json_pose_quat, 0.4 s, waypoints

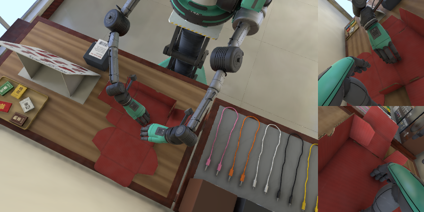R 580 -68 15, 1 1 -100, 18 98 1, 88, tips 16 -6 124, 20 97 126, 3 95 124, -12 97 122, -28 96 106. L 667 67 131, 9 1 -100, -3 100 0, 96, tips 15 12 123, 21 -106 124, 4 -105 125, -12 -106 122, -28 -100 105. Base. Camera 822 120 975, -32 -11 -94, -42 91 3
{"right": {"position": [0.580, -0.068, 0.015], "rotation": [0.004, 0.089, 0.996, 0.006], "gripper": 0.088, "thumb": [0.016, -0.006, 0.124], "index": [0.020, 0.097, 0.126], "middle": [0.003, 0.095, 0.124], "ring": [-0.012, 0.097, 0.122], "little": [-0.028, 0.096, 0.106]}, "left": {"position": [0.667, 0.067, 0.131], "rotation": [0.043, -0.016, 0.999, 0.002], "gripper": 0.096, "thumb": [0.015, 0.012, 0.123], "index": [0.021, -0.106, 0.124], "middle": [0.004, -0.105, 0.125], "ring": [-0.012, -0.106, 0.122], "little": [-0.028, -0.100, 0.105]}, "base": [0.000, 0.000, 0.000]}

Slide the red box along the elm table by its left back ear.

{"right": {"position": [0.576, -0.069, 0.000], "rotation": [-0.004, 0.085, 0.996, -0.001], "gripper": 0.083, "thumb": [0.015, -0.002, 0.125], "index": [0.021, 0.095, 0.126], "middle": [0.004, 0.097, 0.126], "ring": [-0.013, 0.097, 0.122], "little": [-0.028, 0.098, 0.106]}, "left": {"position": [0.667, 0.068, 0.123], "rotation": [0.050, -0.016, 0.999, 0.002], "gripper": 0.075, "thumb": [0.015, -0.004, 0.125], "index": [0.021, -0.090, 0.126], "middle": [0.004, -0.094, 0.126], "ring": [-0.012, -0.094, 0.121], "little": [-0.028, -0.096, 0.107]}, "base": [0.000, 0.000, -0.001]}
